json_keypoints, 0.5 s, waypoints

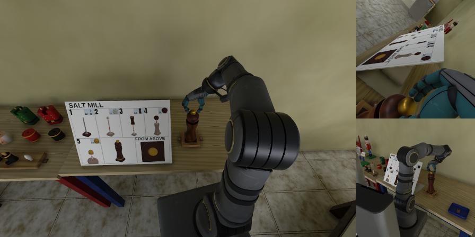R 426 -23 1017, 0 -1 -100, 33 94 -1, 33, tips 12 16 105, 20 62 105, 6 62 105. Base. Camera 16 140 1445, 65 -16 -74, -23 -97 0
{"arm": {"points": [425.9, -21.9, 1137.2, 417.4, -48.5, 1017.5, 435.1, 1.6, 1016.9], "thumb": [12.1, 16.2, 104.5], "index": [19.6, 61.8, 104.9], "middle": [5.8, 62.1, 104.7]}, "base": [0.0, 0.0, 0.000]}

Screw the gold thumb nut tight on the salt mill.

{"arm": {"points": [426.5, -23.0, 1136.6, 433.1, -43.6, 1016.6, 419.7, -2.0, 1016.7], "thumb": [13.1, 21.2, 104.5], "index": [19.5, 57.8, 105.0], "middle": [5.8, 58.1, 104.7]}, "base": [0.1, -0.2, 0.000]}
